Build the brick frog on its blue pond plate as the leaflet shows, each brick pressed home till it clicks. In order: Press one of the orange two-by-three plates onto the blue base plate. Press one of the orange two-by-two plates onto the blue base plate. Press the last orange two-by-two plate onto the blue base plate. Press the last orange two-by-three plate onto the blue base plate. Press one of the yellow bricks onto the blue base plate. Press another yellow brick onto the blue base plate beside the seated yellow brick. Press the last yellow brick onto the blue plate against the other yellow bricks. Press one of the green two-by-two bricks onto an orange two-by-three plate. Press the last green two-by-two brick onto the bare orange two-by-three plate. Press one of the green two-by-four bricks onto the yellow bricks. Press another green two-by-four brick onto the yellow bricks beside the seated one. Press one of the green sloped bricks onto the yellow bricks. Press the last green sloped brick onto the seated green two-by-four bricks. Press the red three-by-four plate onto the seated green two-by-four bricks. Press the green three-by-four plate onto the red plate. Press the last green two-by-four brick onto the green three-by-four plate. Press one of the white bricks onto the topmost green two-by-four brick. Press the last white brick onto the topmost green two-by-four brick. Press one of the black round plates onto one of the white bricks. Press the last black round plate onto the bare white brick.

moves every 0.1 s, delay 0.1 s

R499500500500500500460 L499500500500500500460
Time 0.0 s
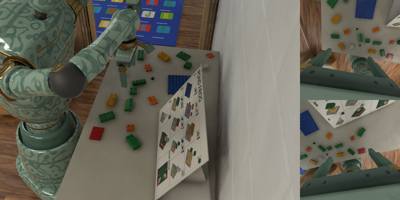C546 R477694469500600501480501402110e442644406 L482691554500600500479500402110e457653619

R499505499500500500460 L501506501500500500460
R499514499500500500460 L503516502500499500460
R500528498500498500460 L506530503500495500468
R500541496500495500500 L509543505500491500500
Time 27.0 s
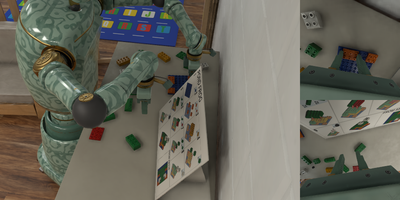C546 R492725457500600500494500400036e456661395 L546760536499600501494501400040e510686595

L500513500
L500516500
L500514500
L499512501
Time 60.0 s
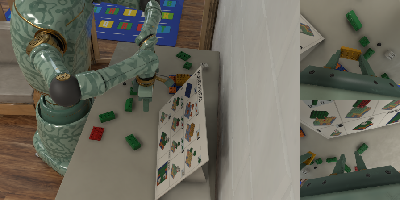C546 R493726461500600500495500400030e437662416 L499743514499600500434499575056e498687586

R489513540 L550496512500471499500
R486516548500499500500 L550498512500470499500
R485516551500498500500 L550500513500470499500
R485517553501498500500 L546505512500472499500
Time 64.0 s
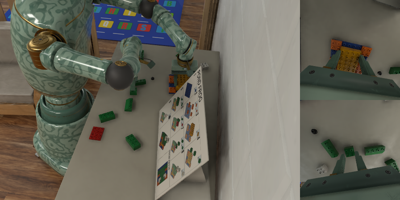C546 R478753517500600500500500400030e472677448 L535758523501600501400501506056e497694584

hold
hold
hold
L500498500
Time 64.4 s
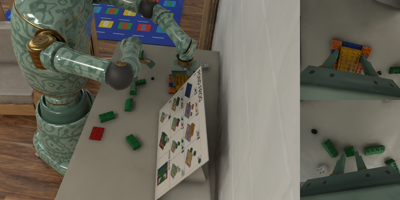C546 R478753517500600500500500400030e472677448 L535758523501600502400501506067e496693583

L500490501
L500482505500502500500
L504479520499508500500
L508481535499513500500
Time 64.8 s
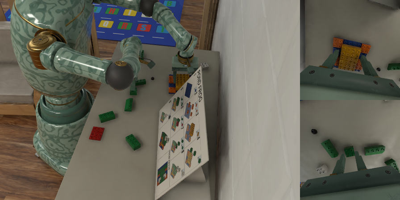C546 R478753517500600500500500400030e472677448 L535753525501600501400501509067e497691584

L511487546500516501500
L511494550500517501500
L511499551500517500500
L512501550500516500500
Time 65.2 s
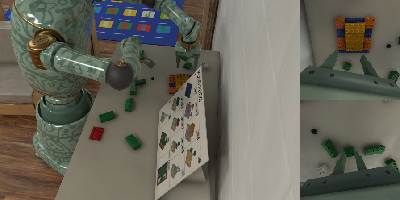C546 R478753517500600500500500400030e472677448 L541748547501600500406501535067e500691606

L511505545500515501500
L508510538500513501500
L505513523500509500500
L502514509
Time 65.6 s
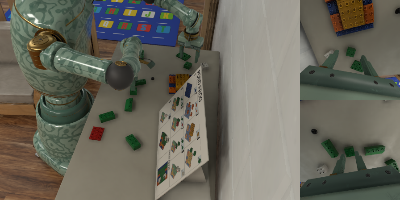C546 R478753517500600500500500400030e472677448 L545751563500600500414500551067e498693616

L500509501
L499503500501500500500
hold
hold
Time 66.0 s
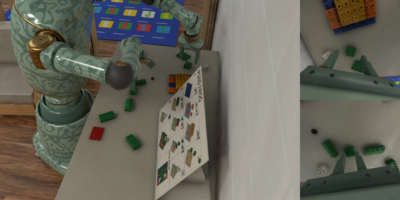C546 R478753517500600500500500400030e472677448 L545754563500600500415500553067e498695617

hold
L499501500500501500462
L498504500
L498507500
L498508500
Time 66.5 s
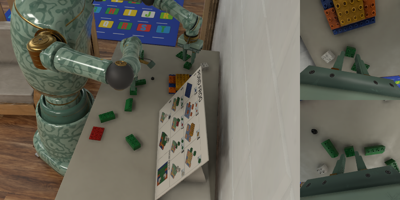C546 R478753517500600500500500400030e472677448 L544756563500600500415500553029e497697617

L499508500
L499507500
L500504500
hold
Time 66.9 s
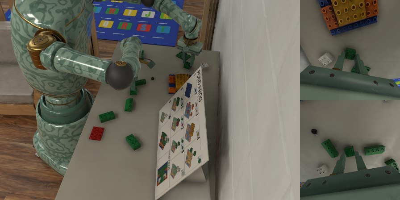C546 R478753517500600500500500400030e472677448 L544759563500600500415500553030e497698617

hold
hold
L499499501500500499470
hold
hold
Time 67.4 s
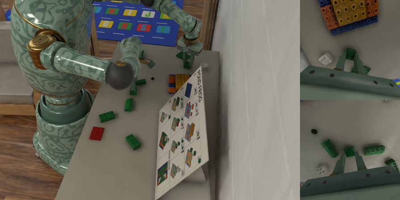C546 R478753517500600500500500400030e472677448 L544759564500600500415500553024e497698617

hold
L500496499
L500488499
L501481491500495500500
L502478478500485501500
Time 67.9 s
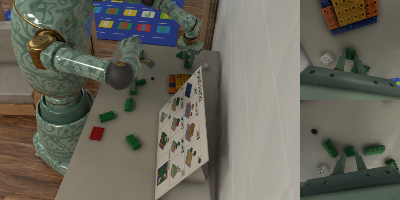C546 R478753517500600500500500400030e472677448 L544756563501600500415500553024e498696617

L505478465500478501500
L506481458500477500500
L506486458500477500500
L505492463500480500500
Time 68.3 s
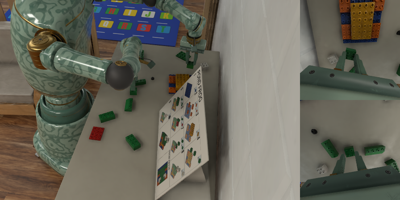C546 R478753517500600500500500400030e472677448 L547748548500600500403499524024e500690599

L504499473500485499500
L502507487500492499500
L500509497
hold
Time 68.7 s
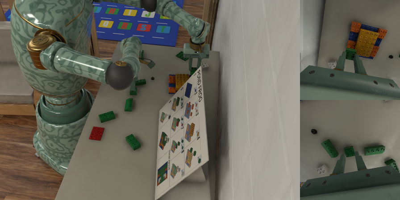C546 R478753517500600500500500400030e472677448 L548749538500600501400500505024e499690590

hold
L500499500
hold
hold
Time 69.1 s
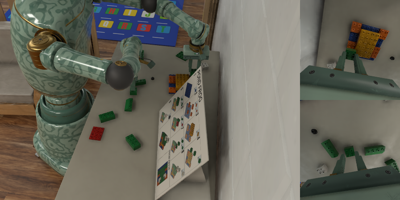C546 R478753517500600500500500400030e472677448 L548749539500600500400500506024e499690590

hold
R499505500501500499500 L499504500500500499500
R499511500 L499508500
R499511500 L499509500
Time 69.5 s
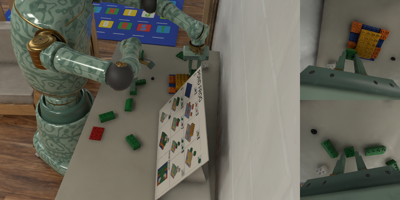C546 R478755517500600501500501400030e471677448 L548751538501600500400501506024e499691590

R500508501 L499508500
R500504501 L498508500e500501500
L498508500
L498504499
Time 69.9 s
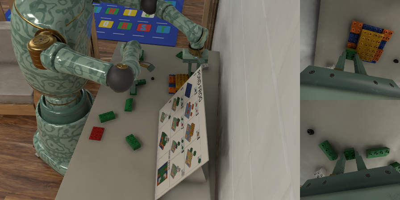C546 R478758517500600501500501400030e472680448 L548754538501600501400501506024e498692590

L498502498
L499504498
L499507499
L500509500
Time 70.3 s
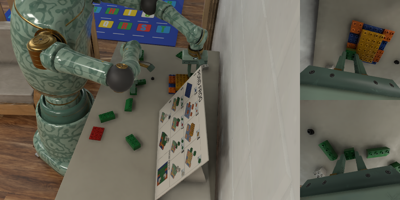C546 R478758517501600501500501400030e472680448 L547755538501600501400501506024e498693590

L500510500
L500510500
L500509500
L499505500
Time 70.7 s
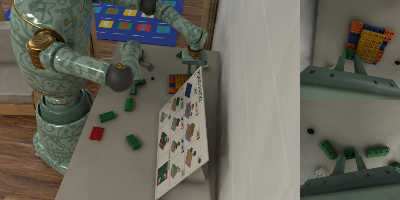C546 R478758517501600501500501400030e472680448 L547756538501600501400501506024e498693589

L499501500
L499500500
hold
hold
R499499500500499500470 L500500499500500500511
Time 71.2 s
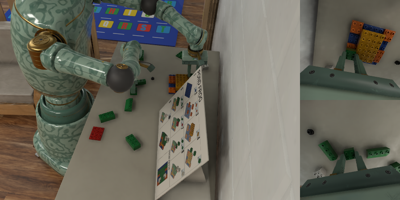C546 R478758517501600501500501400030e472680448 L547756538501600501400501506024e498693590

hold
L499500500
hold
L499493501
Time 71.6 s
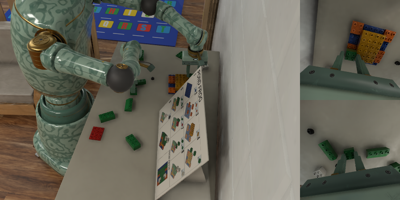C546 R478758517500600501501501400025e472680448 L547756538501600501400501506035e498693590

R500500500 L499484501
L491477507
L477475517500499500500
L465478527
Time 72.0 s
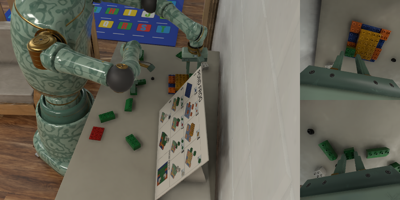C546 R478758517500600501501501400025e472680448 L545749540501600501400501506035e500689599

L458486532
R500495500 L455493533
R500486500 L454497533500500502500
R508479504500501500500 L454499534500499502500
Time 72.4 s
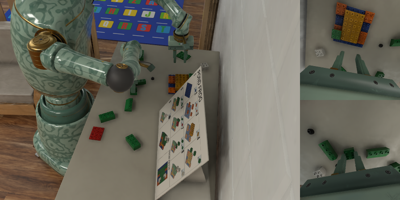C546 R478757517500600501501501400025e472678448 L527744553502600500400502505035e498686622

R522475511500502500500 L454500534
R534477517 L455501534
R541482520499501500500 L455502534
R544487521499502500500 L455503533
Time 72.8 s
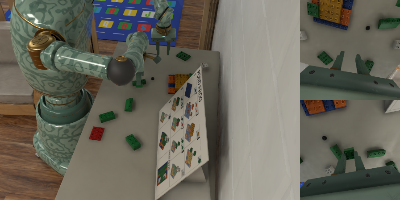C546 R487748521500600501499501400025e473674452 L511744566502600500400502504035e493685635

R546491522500502499500 L455505533
R546493522500502499500 L458510532500499501500
R546495522500502499500 L462516528
R543499522500502499500 L473520520
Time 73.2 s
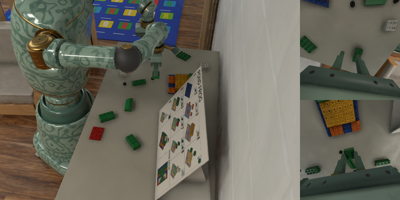C546 R506743530499600500496500400025e478672466 L492746579501600500400501503035e484686651

R538505519 L486520509
R528511513500501499500 L496514502501500501500
R514514505 L499506500
R504512501
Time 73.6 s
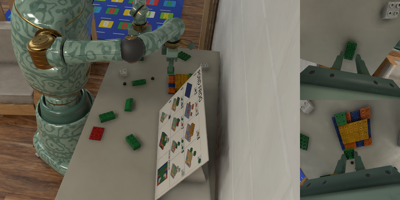C546 R522745538499600500494500400025e480675481 L485754585500600500400500503035e480690656

R500506499
hold
hold
R499500500
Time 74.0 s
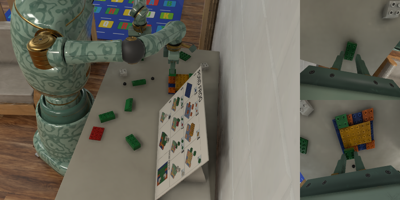C546 R523748538500600500494500400025e480677482 L485754585500600500400500503035e480690656

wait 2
R499504500 L500506500500500500494
R497508500501500500500 L500511499500501501500
R498509500 L499511499
R499507500 L499508499
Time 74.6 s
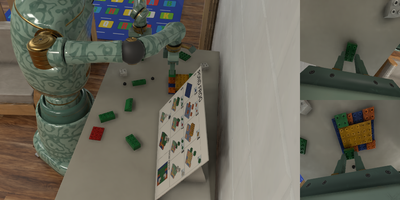C546 R523750538500600500494500400025e480678482 L485757585500600500400500503029e480692655

R500507500
R501508500
R501505501
R500502502
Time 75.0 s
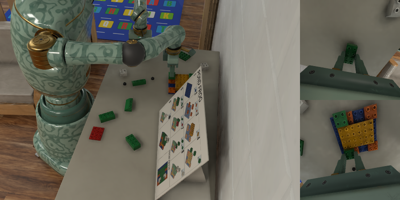C546 R523754538500600501494501400025e480681482 L485759584499600500400499504029e480693655

R500503502
R500506501
R500509501
R500510501
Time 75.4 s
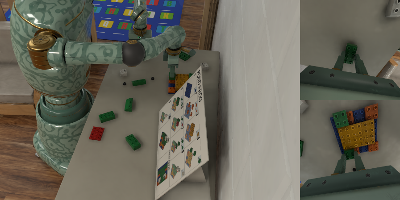C546 R523755539500600501494501400025e480682483 L485759584499600500400499504029e480693655

R500509501
R500508501
R500505501
R500501501
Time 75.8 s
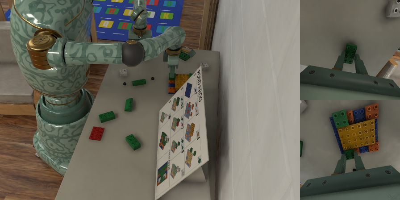C546 R523755539500600501494501400025e480682483 L485759584499600500400499504029e480693655

hold
R499500500
hold
hold
R499500500500500500537 L500500500500500500470
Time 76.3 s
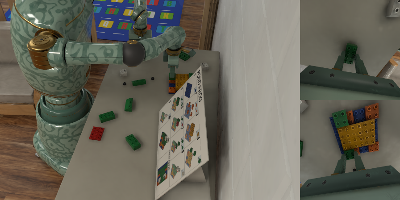C546 R523755539500600501494501400025e481681483 L485759584499600500400499504029e480693655

hold
hold
hold
R500498500
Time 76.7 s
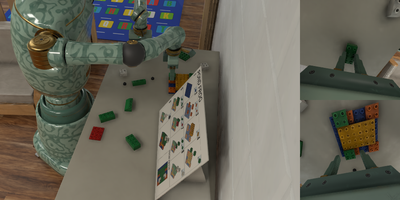C546 R523755539500600501494501400062e480681483 L485759584499600500400499504024e480693655

R500490500500501500500
R498481497500504500500 L499498500
R492476484500515500500 L500489499
R486476470500527500500 L502479496
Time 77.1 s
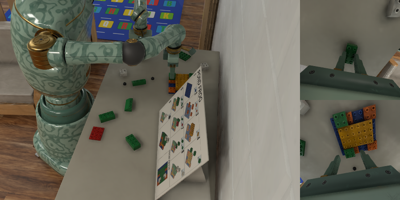C546 R523751538500600501492501400062e480679482 L485759585499600500400499504024e480693655

R482482459500532500500e492491451 L512473485
R480489455500533500500 L524471474
R479495453500534501500 L532476465
R478498452500535501500 L535483461
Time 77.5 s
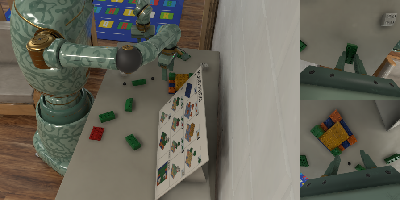C546 R516743523501600501451501413062e477674463 L491749579499600500400499504024e485687650

R478500453500534500500 L536489460500501499500
R477500453500534500500 L538491460
R477500452500534501500 L538493460
R478500452499534501500 L538493459499500499500
